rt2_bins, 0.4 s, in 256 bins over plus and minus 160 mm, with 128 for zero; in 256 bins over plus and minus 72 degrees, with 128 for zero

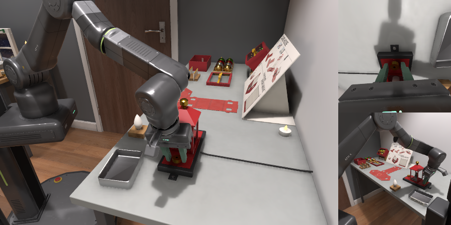R 585 -416 45, 20 23 -95, -91 40 -10, 35. Base. Camera 520 -906 451, 9 88 -47, 99 -12 -4

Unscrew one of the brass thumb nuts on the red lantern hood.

0 128 128 128 128 129 127 209 128 128 128
